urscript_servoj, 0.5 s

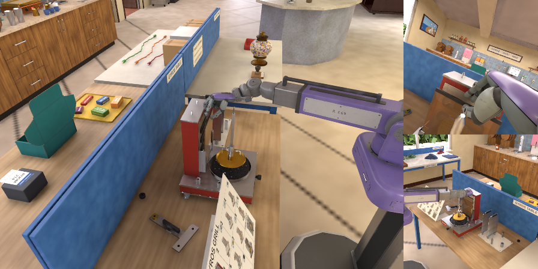R joints 23 87 80 63 -46 -53, 746 -122 369, 43 38 -82, 88 3 48, 13, tips 15 32 122, 24 62 123, 6 60 120, -8 31 74, -18 32 66. Torso joints 707. Base. Camera 549 905 1021, 18 -79 -59, -98 -22 -1
servoj([0.3964, 1.5119, 0.080, 1.1013, -0.7942, -0.9164])
rq_move(218)
set_thumb([0.015, 0.032, 0.122])
set_index([0.024, 0.062, 0.123])
set_middle([0.006, 0.060, 0.120])
set_ring([-0.008, 0.031, 0.074])
set_little([-0.018, 0.032, 0.066])
set_torso([0.707])
set_base([0.000, 0.000, 0.0000])

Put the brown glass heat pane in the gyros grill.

servoj([0.4107, 1.6262, 0.062, 0.6890, -0.7111, -0.4735])
rq_move(208)
set_thumb([0.015, 0.033, 0.122])
set_index([0.024, 0.061, 0.123])
set_middle([0.007, 0.067, 0.123])
set_ring([-0.008, 0.031, 0.077])
set_little([-0.018, 0.032, 0.071])
set_base([0.000, 0.000, 0.0001])
